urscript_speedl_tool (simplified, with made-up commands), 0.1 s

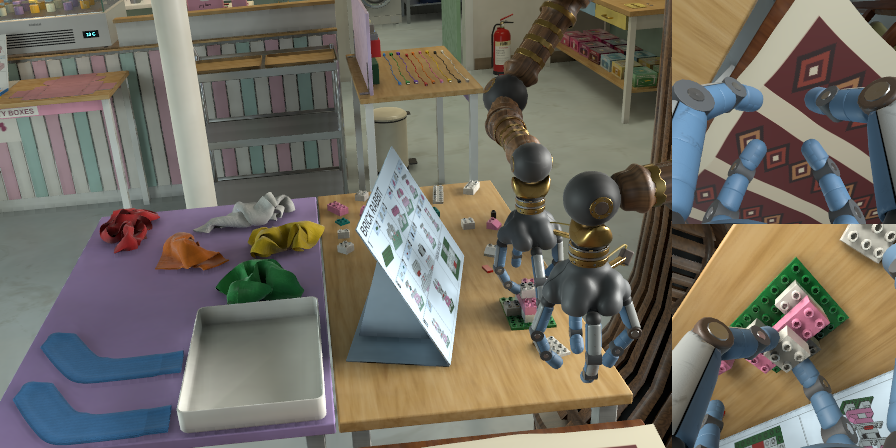R 350 840 1476, 0 100 0, -100 0 -2, 25, tips 0 -20 178, 116 0 177, 0 25 178, -116 0 177. L 344 750 1070, 0 100 0, 100 0 -9, 60, tips 0 40 179, 40 0 179, 0 -40 179, -40 0 179. Base. Camera 909, -3 41 91, 100 8 0

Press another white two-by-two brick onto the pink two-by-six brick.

right: speedl(in_tool([0.000, 0.000, 0.000, 0.00, 0.00, 0.00]), a=5)
right: rq_move(242)
right: set_thumb([0.000, 0.000, 0.000])
right: set_index([0.000, 0.000, 0.000])
right: set_middle([0.000, 0.000, 0.000])
right: set_ring([0.000, 0.000, 0.000])
left: speedl(in_tool([0.000, 0.000, 0.000, 0.00, 0.00, 0.00]), a=5)
left: rq_move(176)
left: set_thumb([0.000, 0.000, 0.000])
left: set_index([0.000, 0.000, 0.000])
left: set_middle([0.000, 0.000, 0.000])
left: set_ring([0.000, 0.000, 0.000])
set_base([0.000, 0.000, 0.00])
